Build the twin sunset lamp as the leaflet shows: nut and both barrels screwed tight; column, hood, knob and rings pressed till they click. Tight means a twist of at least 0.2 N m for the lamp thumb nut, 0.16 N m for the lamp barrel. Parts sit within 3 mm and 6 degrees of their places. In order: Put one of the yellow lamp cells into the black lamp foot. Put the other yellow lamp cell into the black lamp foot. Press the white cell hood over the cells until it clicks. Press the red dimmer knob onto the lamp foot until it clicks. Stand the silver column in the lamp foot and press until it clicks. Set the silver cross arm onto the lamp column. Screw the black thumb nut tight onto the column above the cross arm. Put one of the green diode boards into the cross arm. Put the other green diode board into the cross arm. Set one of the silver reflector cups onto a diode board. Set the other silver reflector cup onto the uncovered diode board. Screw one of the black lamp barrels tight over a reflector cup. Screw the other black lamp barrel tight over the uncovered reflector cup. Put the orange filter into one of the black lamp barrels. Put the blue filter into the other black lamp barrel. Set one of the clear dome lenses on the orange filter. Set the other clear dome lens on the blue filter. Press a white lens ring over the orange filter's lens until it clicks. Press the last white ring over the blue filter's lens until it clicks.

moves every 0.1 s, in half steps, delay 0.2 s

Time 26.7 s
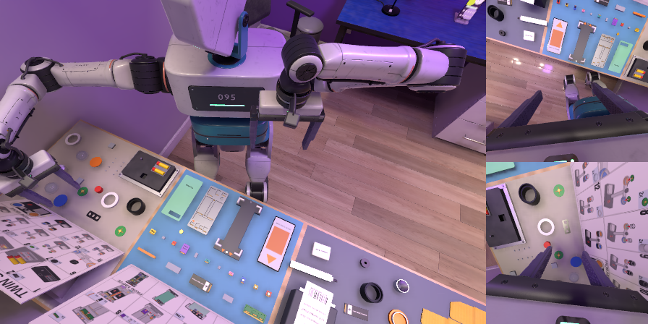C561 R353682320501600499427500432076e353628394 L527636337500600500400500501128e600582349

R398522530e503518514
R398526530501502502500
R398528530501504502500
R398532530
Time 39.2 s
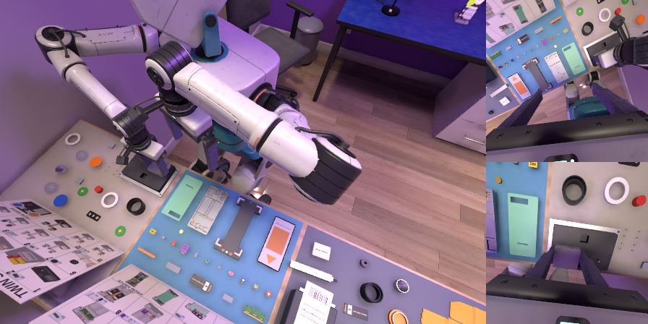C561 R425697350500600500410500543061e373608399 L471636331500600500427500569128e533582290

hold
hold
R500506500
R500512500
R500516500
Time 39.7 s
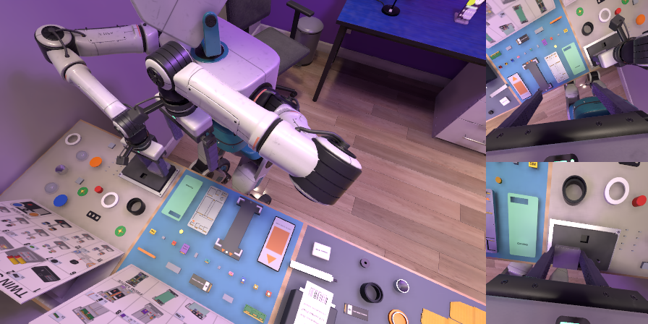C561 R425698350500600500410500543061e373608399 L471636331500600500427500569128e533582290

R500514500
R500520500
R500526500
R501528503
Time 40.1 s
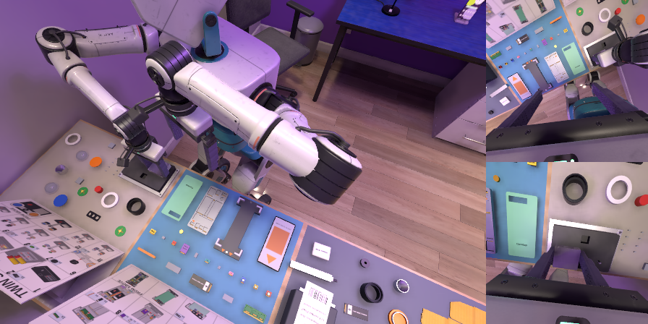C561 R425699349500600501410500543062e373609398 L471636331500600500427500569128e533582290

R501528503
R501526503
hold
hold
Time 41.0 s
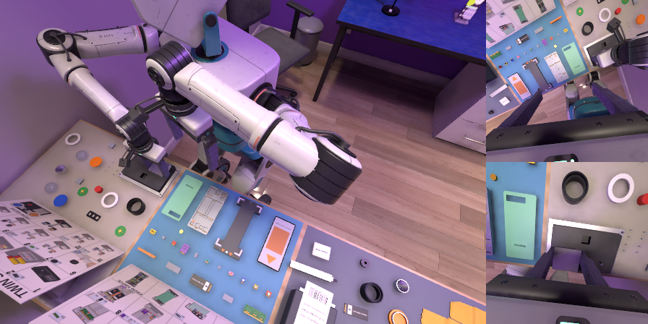C561 R425701350500600500410500543061e373610398 L471636331500600500427500569128e533582290

hold
hold
hold
hold
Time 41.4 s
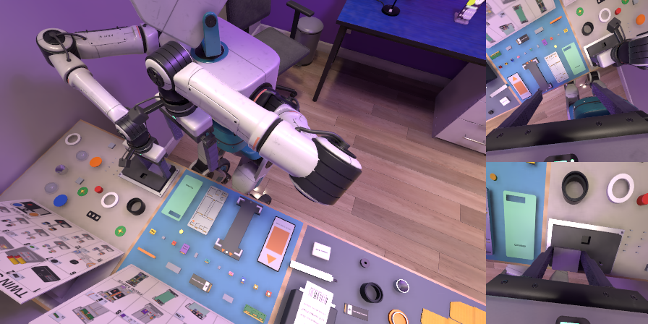C561 R425701350500600500410500543070e373610398 L471635331500600500427500569128e533582290

R500482500
R502468501
R506472508
R507488515
R506496513
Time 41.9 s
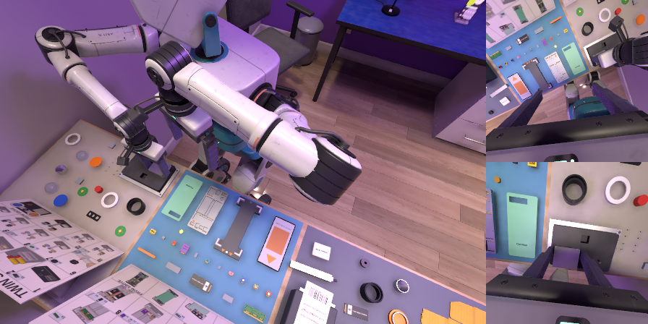C561 R425697350500600500410500543070e373607400 L471635331500600500427500569128e533582290

hold
hold
R498500499500500500460
R500500500500500500460
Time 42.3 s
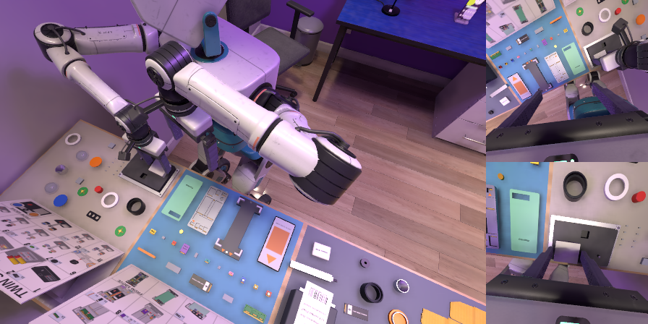C561 R426696352500600500410500543070e373607400 L471636331500600500427500569128e533582290

R500500500500500500460
R500500500500500500460
hold
R500504500
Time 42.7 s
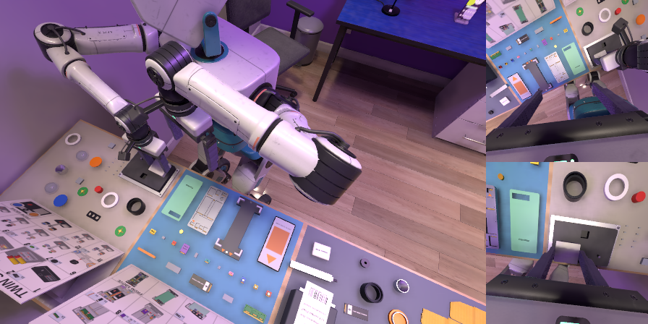C561 R426696352500600500410500543061e373607400 L471636331500600500427500569128e533582290

R500508500
R500512500
R500518500
R500522500
R500524500
hold
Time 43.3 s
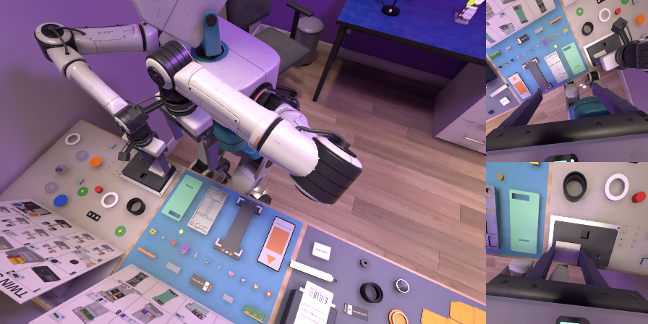C561 R426696352500600500410500543061e373607400 L471635331500600500427500569128e533582290

hold
hold
hold
R500524500
R500528500
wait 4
R500530500
R500534500
hold
hold
R500522500
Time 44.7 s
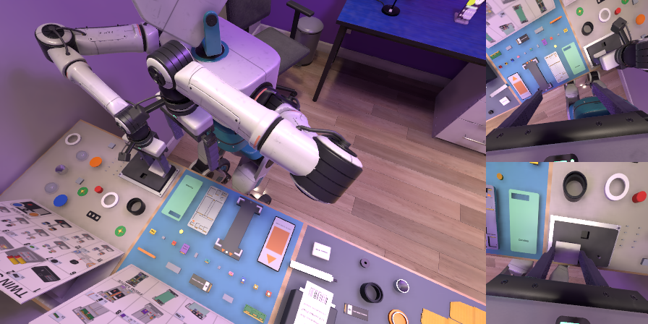C561 R426696352500600500410500543061e373608400 L472635332500600500427500569128e533582290

R500510500
R500502500
R500496500
R500496500
hold
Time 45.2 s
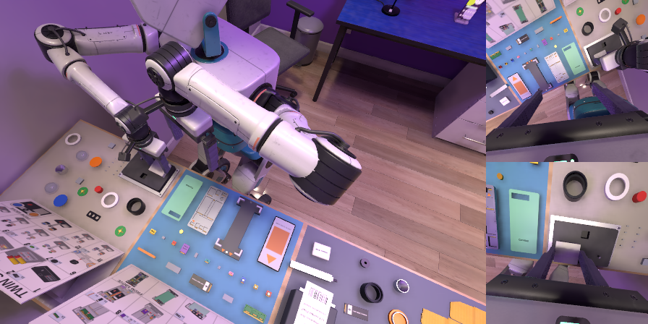C561 R426696352500600500410500543061e373607400 L471636331500600500427500569128e533582290

hold
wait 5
R500504500
R499504502500500500510
hold
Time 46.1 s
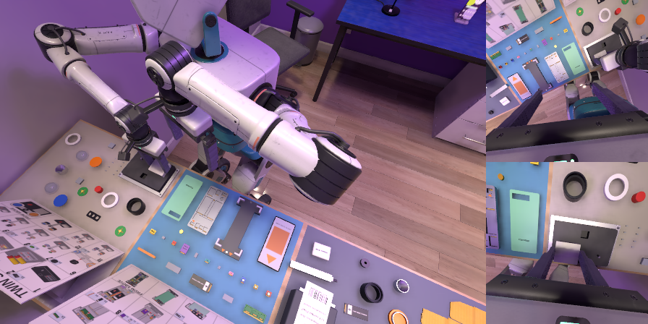C561 R426696352500600500410500543061e373607400 L471635331500600500427500569128e533582290

R500502500
hold
hold
R500500500
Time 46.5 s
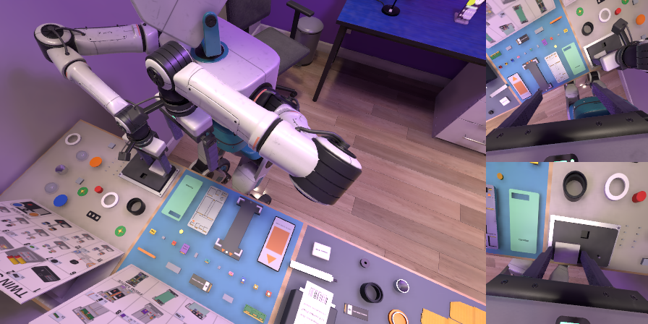C561 R426696352500600500410500543071e373607400 L471635331500600500427500569128e533582290

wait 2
R500498500
R500496500
R500494500
R500494500
hold
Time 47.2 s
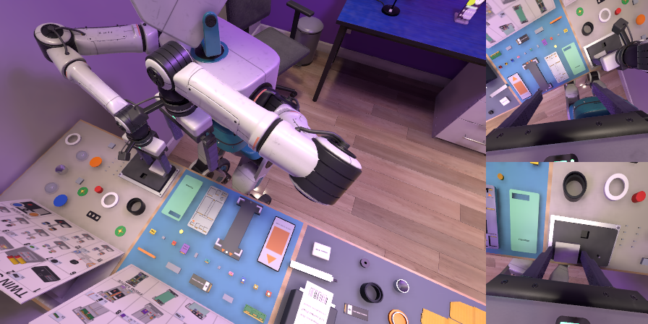C561 R426695352500600500410500543071e373607400 L471635331500600500427500569128e533582290

hold
R500500500500500500460
R500500500500500500460
R500500500500500500460
R500500500500500500460
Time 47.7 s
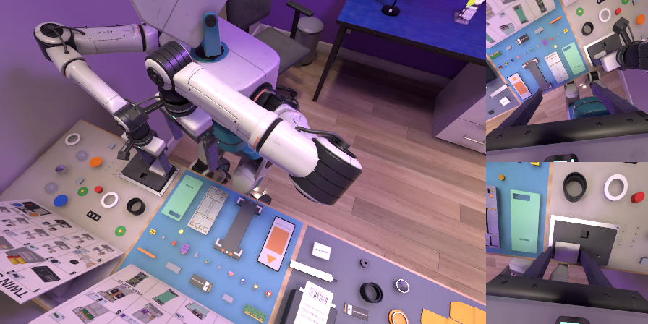C561 R426695352500600500410500543070e373607400 L471636331500600500427500569128e533582290

R500500500500500500472
hold
hold
hold
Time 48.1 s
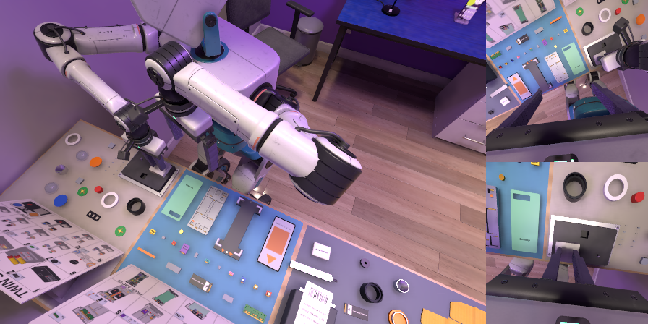C561 R426695352500600500410500543020e373607400 L471636331500600500427500569128e533582290

R500502500
R500508500
R500514500e501498498
R500514500
R500514500
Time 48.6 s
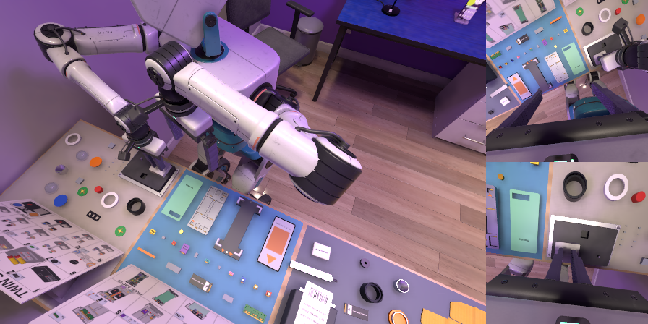C561 R426696352500600500410500543020e373607400 L471635331500600500427500569128e533582290

R500518500
R500522500
hold
hold
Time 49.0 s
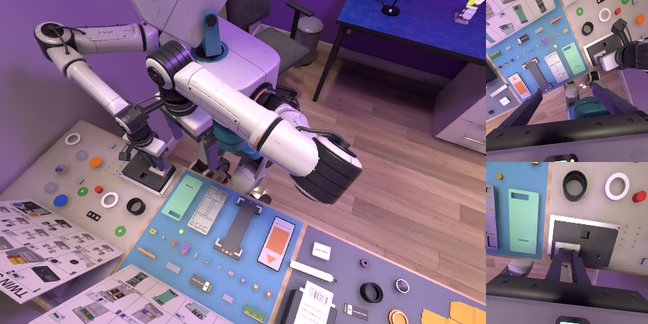C561 R426697352500600500410500543020e373607400 L471636331500600500427500569128e533582290

hold
R500514500
R500506500
R500498500
R500490500
R502488501
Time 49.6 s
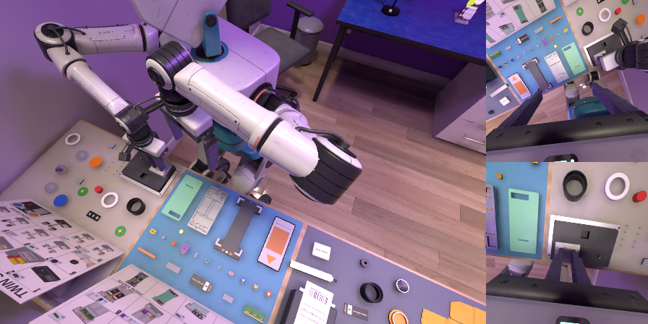C561 R426697352500600500410500543020e373607400 L471636331500600500427500569128e533582290

hold
hold
hold
R487484494
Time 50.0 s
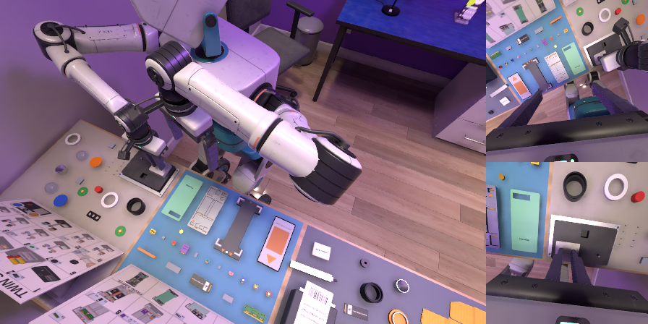C561 R426695352500600500410500543020e373606400 L471635331500600500427500569128e533582290

R470468490500496500505
R439476479500480500500
R413492470500464500509
R399500467500456500500
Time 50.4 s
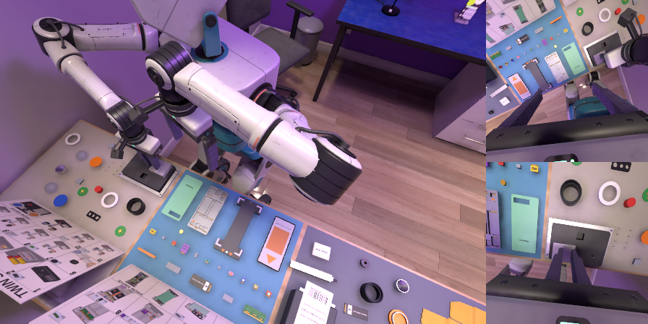C561 R417690349500600500406500533020e371605404 L471635331500600500427500569128e533582290

R398500465500454500513
R396500464500452500500
R396500464499450502503
R395502466499450502500
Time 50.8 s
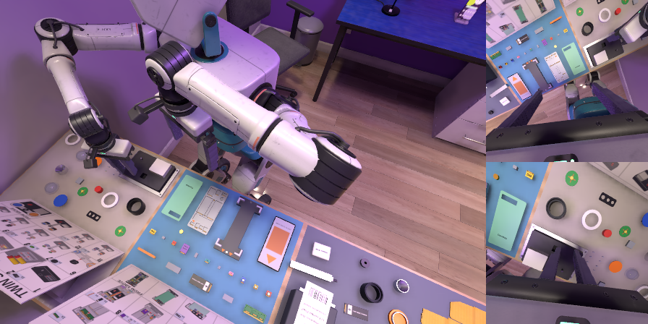C561 R394690341501600500400501499036e368610410 L471636331500600500427500569128e533582290

R400506466499452502500
R417526471499456502500e503516484
R440544477499462502500e504522482
R468546487499476502500
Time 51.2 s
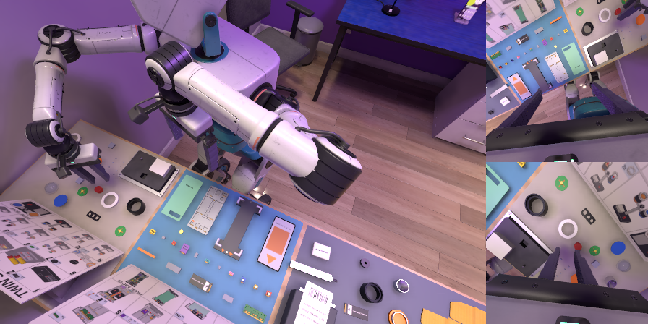C561 R376693334501600500405501469036e367614408 L471636331500600500427500569128e533582290

R491536495499490502503
R498520499
hold
hold
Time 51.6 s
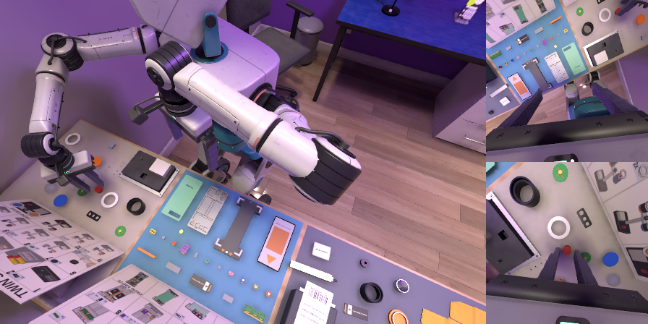C561 R372700333500600501409500458036e368618406 L471635331500600500427500569128e533582290

hold
hold
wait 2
R503514499
R503526499
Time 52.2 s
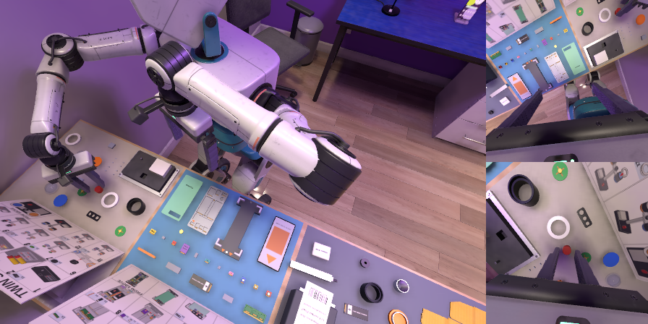C561 R372700333500600500409500458039e368618406 L471636331500600500427500569128e533582290

R500528500
R500522500
R500514500
R500504500
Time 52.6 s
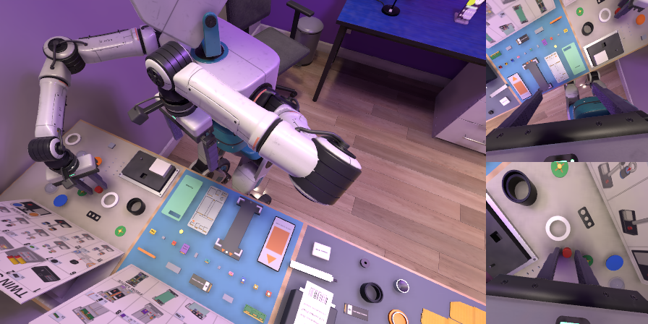C561 R372706333500600500409500458039e368621405 L471636331500600500427500569128e533582290

hold
R500498500498500499473
hold
R500500500500500500500
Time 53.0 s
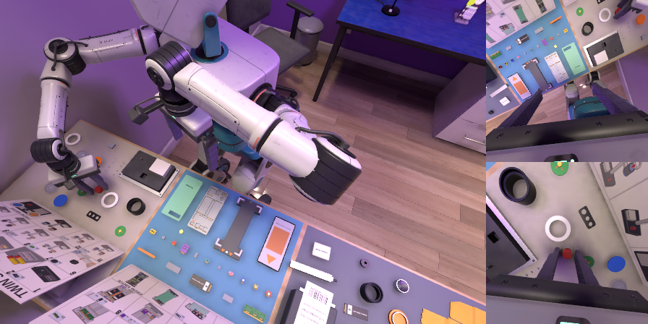C561 R372706333500600500409500458039e368621406 L471636331500600500427500569128e533582290

hold
hold
hold
hold
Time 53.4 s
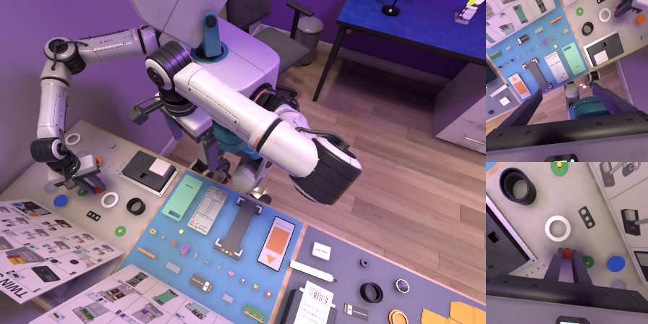C561 R372706333500600500409500458023e368621406 L471636331500600500427500569128e533582290

hold
R500478500
R503456503
R516438516
R531436532
R549454549
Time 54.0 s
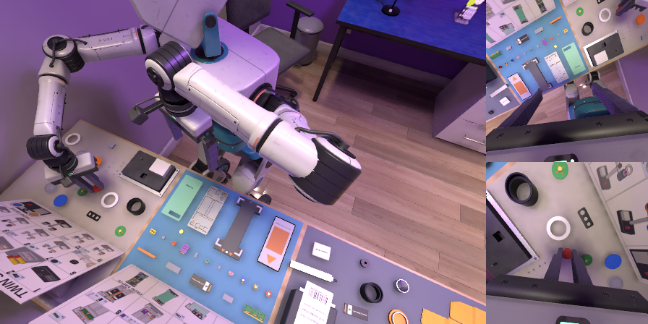C561 R374698334500600500409500458023e367617408 L471636331500600500427500569128e533582290

R564478560
R571492569
R573498570e493486540
R571502569e494488536
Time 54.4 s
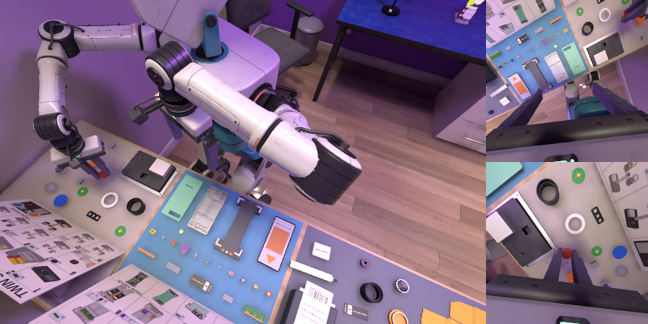C561 R384691345499600499409499458023e364612418 L471636331500600500427500569128e533582290

R570502568e495492532
R563504562e499494523
R553506550
R534512531
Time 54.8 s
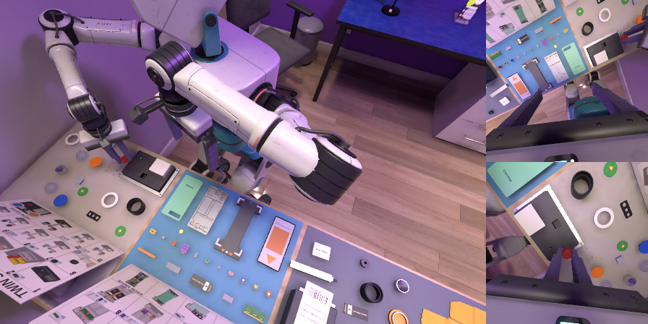C561 R400691360499600499409499458023e364610425 L471636331500600500427500569128e533582290

R516518514
R505514504
R502506501
hold
